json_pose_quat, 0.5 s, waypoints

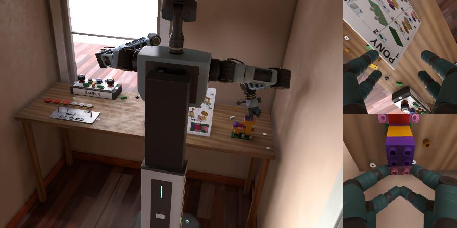R 400 -444 953, 3 -35 -94, 100 2 2, 24, tips 18 -20 129, 19 20 130, -19 5 125, -19 -5 125. L 447 201 1127, 1 0 -100, -78 63 -1, 62, tips 18 39 131, 19 -39 131, -19 -38 131, -19 38 131. Base. Camera -1312 -224 1904, 85 15 -50, 19 -98 5
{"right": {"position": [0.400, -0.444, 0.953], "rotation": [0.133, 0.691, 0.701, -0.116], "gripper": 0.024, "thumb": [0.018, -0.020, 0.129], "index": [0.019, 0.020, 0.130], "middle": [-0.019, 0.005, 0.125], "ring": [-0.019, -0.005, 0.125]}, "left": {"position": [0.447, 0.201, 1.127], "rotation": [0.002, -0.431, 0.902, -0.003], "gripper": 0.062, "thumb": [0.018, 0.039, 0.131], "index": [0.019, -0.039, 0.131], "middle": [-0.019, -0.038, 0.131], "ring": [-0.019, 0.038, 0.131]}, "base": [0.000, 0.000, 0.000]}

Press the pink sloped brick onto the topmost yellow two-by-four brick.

{"right": {"position": [0.400, -0.446, 0.951], "rotation": [0.132, 0.691, 0.700, -0.120], "gripper": 0.044, "thumb": [0.019, -0.032, 0.130], "index": [0.019, 0.032, 0.130], "middle": [-0.019, 0.024, 0.129], "ring": [-0.019, -0.023, 0.129]}, "left": {"position": [0.448, 0.200, 1.127]}}
